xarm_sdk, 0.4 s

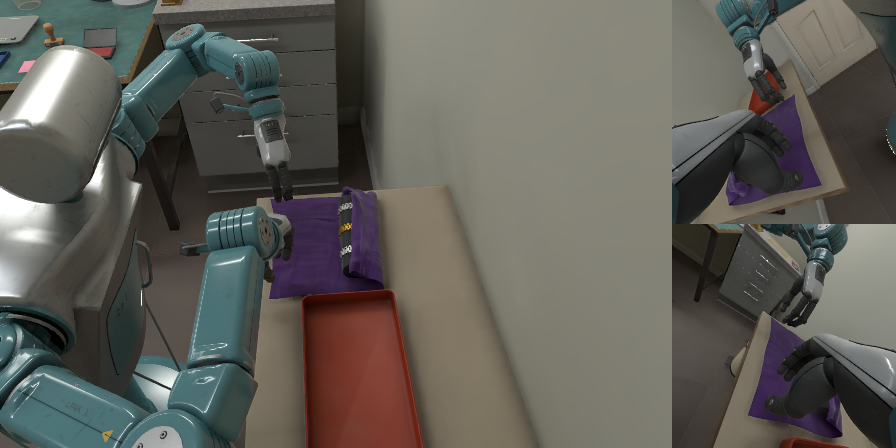R 450 -5 55, 1 4 -100, 30 95 4, 35, tips 15 22 124, 21 72 125, 4 71 126. L 445 188 55, 2 -4 -100, -32 95 -4, 34, tips 15 -22 124, 21 -71 125, 4 -72 125. Base. Camera 545 -572 717, 1 70 -71, 100 -4 -2
right.set_servo_cartesian([449.6, -5.4, 54.5, 177.7, 0.0, 162.6])
right.set_gripper_position(306)
right.move_thumb(15.2, 21.8, 124.3)
right.move_index(20.9, 71.6, 125.2)
right.move_middle(4.1, 71.1, 125.5)
left.set_servo_cartesian([444.9, 187.9, 54.9, -177.6, 0.1, -161.3])
left.set_gripper_position(303)
left.move_thumb(15.3, -22.2, 124.4)
left.move_index(20.7, -71.1, 125.5)
left.move_middle(3.7, -71.6, 125.3)
base.move(0.0, 0.0, 0.0)

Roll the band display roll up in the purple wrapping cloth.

right.set_servo_cartesian([449.5, -6.8, 44.5, 177.7, -0.1, 162.7])
right.set_gripper_position(303)
right.move_thumb(15.4, 21.8, 124.3)
right.move_index(20.9, 71.5, 124.9)
right.move_middle(4.1, 71.4, 125.6)
left.set_servo_cartesian([445.1, 186.8, 45.0, -177.6, 0.1, -161.2])
left.set_gripper_position(297)
left.move_thumb(15.4, -22.5, 124.7)
left.move_index(20.7, -71.2, 125.5)
left.move_middle(3.8, -71.2, 125.3)
base.move(0.0, 0.3, 0.0)
